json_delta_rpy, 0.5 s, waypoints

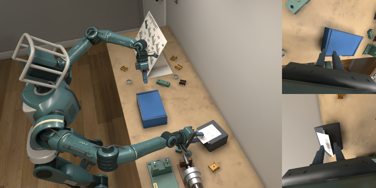R 730 -292 81, 83 24 -50, -48 -15 -86, 30. L 549 125 148, 0 -35 -94, -1 -94 35, 22. Base. Camera 352 -1061 1203, 10 71 -69, 98 -20 -7

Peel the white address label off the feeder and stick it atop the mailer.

{"right": {"position": {"x": -0.2, "y": -0.1, "z": 0.0}, "grip": 0.00}, "left": {"position": {"x": -0.1, "y": -0.1, "z": 0.2}, "grip": 0.00}, "base": {"forward": -0.1, "left": 0.0, "turn_left": 0.0}}
